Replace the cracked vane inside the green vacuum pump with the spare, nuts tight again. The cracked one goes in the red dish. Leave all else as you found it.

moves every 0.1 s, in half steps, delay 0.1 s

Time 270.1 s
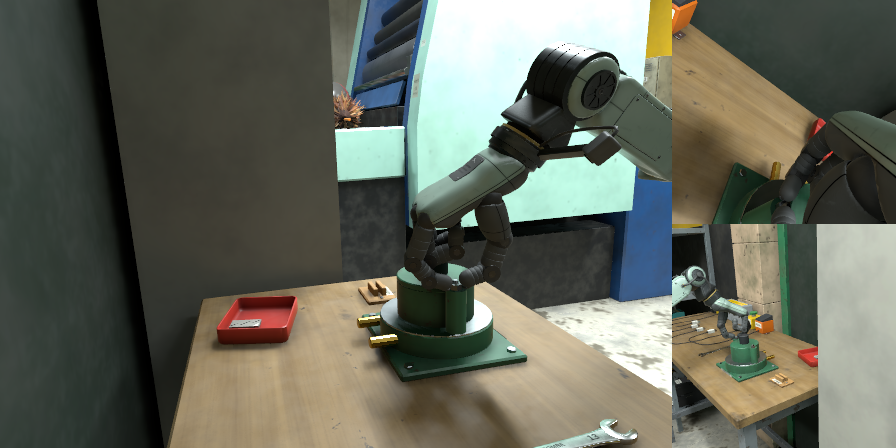C512 R531547379500599510400500497000t523542628i525569631m508553577r486552568e633513416

R498502501500430500500t500498500i500501500
R500500500500430500500i500502500
R499500498498430501500t500501500i500498499m500499513r500497512
R499500498498432501500t500505499i501495498m500499511r500497510
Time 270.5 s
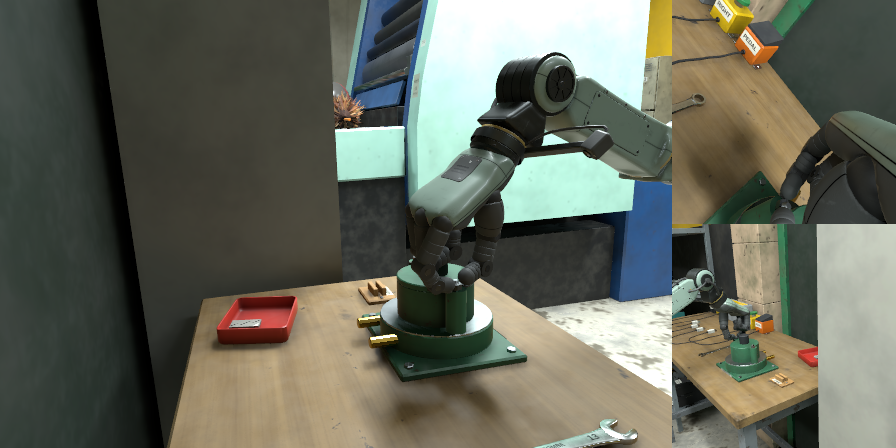C512 R530547378494599509418500442002t523540628i524571631m508553579r487550570e632515423

R500500500500432500500m500500506r500499506
R500500500500434500500m500501498r500501498
R498500501497458499500m500500496r500500497
R498500501497488499500t500505498i501495498m500500496r500500497
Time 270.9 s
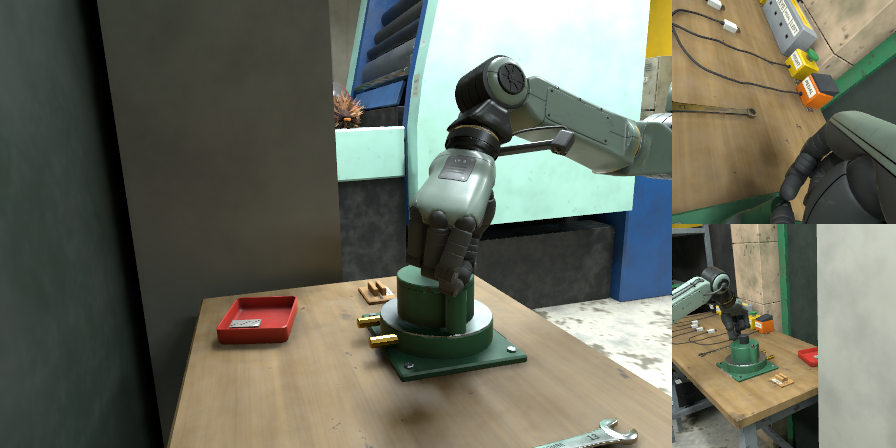C512 R530547378491599506450500413000t523542628i525569631m508553584r487549575e626512426

R497500499500522500500m500500496r500500497
R497500499500552500500t500505498i501494497m500500497r500501497
R498500501500564500500t500506498i500494497m500500497r500501497
R498502501500566500500t500507497i500494496m500501497r500501497
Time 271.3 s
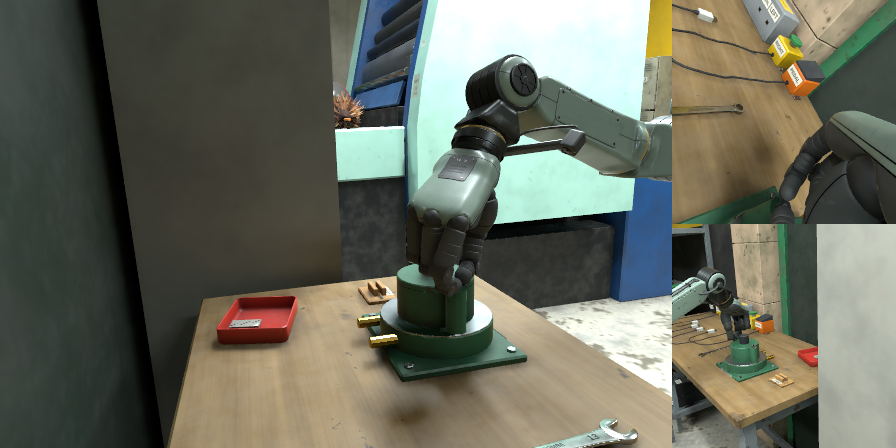C512 R530547378493599508426500433000t523542628i525569631m508553580r487550571e631514424

R498502501500568500500t500508497i501493496m500501497r500501497
R499500503501568502500
R499500503501568502500
R499502503500568500500
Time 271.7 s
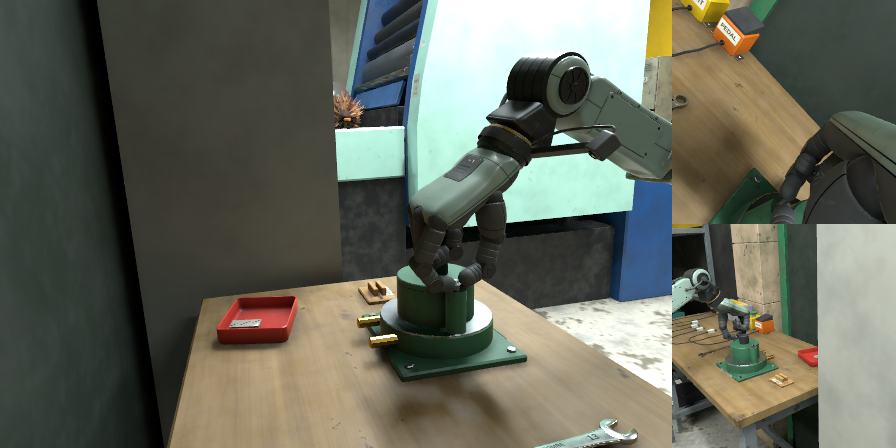C512 R530547379497599510404500473000t523542628i525569631m508554577r486551569e634515421

R499502503500566500500t500506497m500500499r500501499
R498502501500526500500t500503499i500497498
R498502501500470500500t500499500i499500500m500500501r500500501
R498502501500438500500i500501500m500500501r500499501
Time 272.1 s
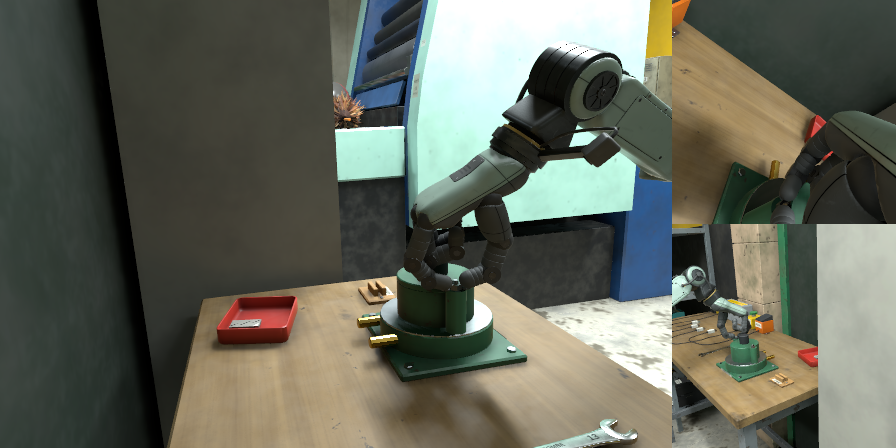C512 R531547378500599510400500502000t523542628i525569631m508554576r486552568e633513416

R498502501500430500500t500499500i500502500
R500502500500430500500t500499500
R499500498498430501500t500498500i500503500
R499500498497430499500t500495500i500504500
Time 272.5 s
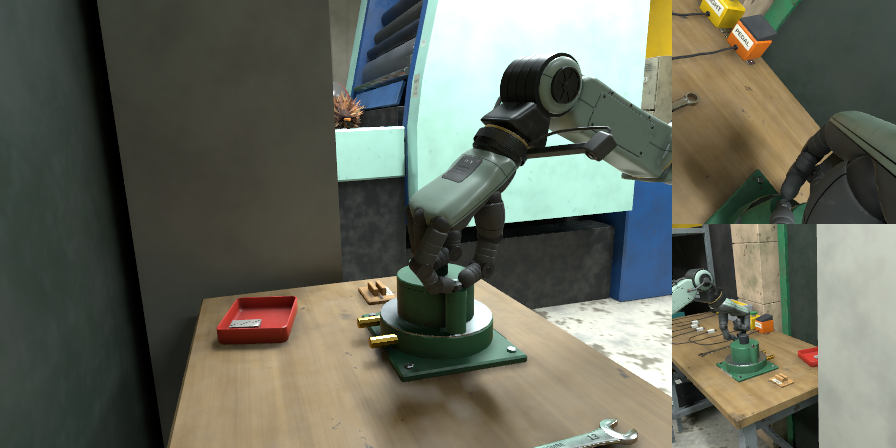C512 R530547378494599510415500447003t523540628i524572631m508554577r486551569e633515423

R500500500497432499500i500504500
R500498500498432501500t500497500m500500502r500499501
R499498498498446501500t499501500m500499506r500498506
R499498498497474499500i499500500m500500507r500498507
